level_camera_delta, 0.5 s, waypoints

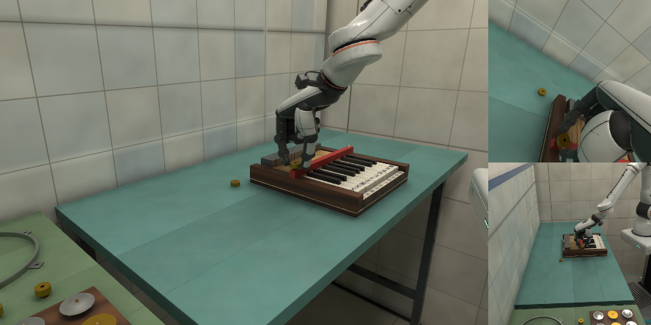R 119 256 792, 0 100 3, -52 -3 85, 13, tips 13 40 177, 31 85 179, 9 64 98, -14 60 88, -31 57 80. Base. Camera 350, 0 31 95, 100 1 0

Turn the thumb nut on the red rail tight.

R500500500500500500487t504520498i501478495m500500499r500500500l500500500 B500500500
